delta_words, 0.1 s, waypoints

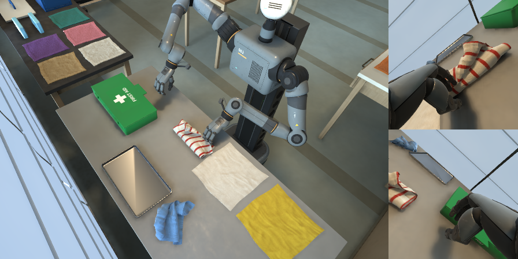R -129 959 997, 0 100 -1, -72 -1 -69, 30, tips 16 24 123, 26 70 124, 6 70 125, -15 70 121. L 117 1065 765, -14 99 -10, 74 17 65, 34, tips 17 -23 124, 26 -77 126, 6 -70 125, -15 -70 121. Base. Camera 1106, 2 80 60, 100 -3 0

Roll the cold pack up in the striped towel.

R right 0 close 1t500500500i500500500m500499500r500500500 L right 6 down 6 away 9 tipaway 2 tipright 3 close 6t500500500i499512498m500499499r500500500 B500500500
